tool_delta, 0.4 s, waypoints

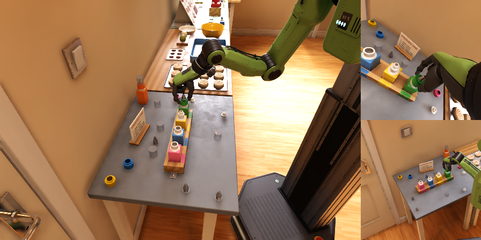R 0 539 752, 0 100 0, -99 0 12, 13, tips 4 25 125, 28 61 125, 6 44 70, -10 42 62. Base. Camera 657, -1 65 76, 100 2 0

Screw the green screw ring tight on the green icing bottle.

R500500500500500500490t517517494i490485494m500500500r500500500 B500500500
